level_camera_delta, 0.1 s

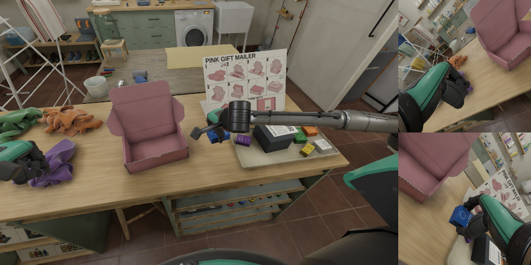R 67 438 401, 13 98 14, -35 -8 93, 44, tips 15 18 124, 23 77 125, 6 77 125, -10 43 56, -22 42 51. L -388 378 219, -2 99 14, 17 14 -98, 0, tips 21 -44 80, 17 -47 124, 6 -44 75, -10 -40 66, -23 -39 60. Base. Head -19 46. Camera 573, 1 73 68, 100 -1 0

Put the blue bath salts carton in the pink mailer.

R446498500500499500485t503534490i498483497m500484495r500500500l501499500 L500500500500500500500t500501500i500499501m500500500r500500500l500500501 B500500500 E500500
